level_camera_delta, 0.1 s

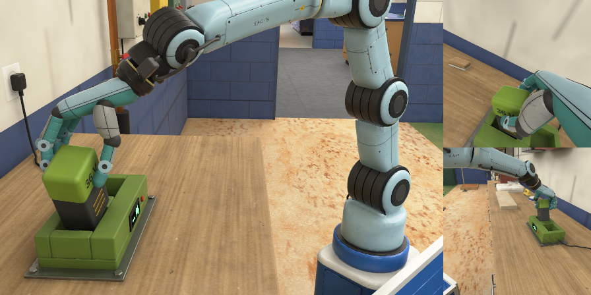R -225 279 634, -13 96 -24, -99 -13 0, 52, tips 30 21 148, 25 92 149, 4 90 149, -16 86 145, -33 98 130. Camera 425, 0 35 94, 100 -1 0

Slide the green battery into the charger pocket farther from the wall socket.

R499493501487500502485t493539489i499475494m501489497r501495499l500500500
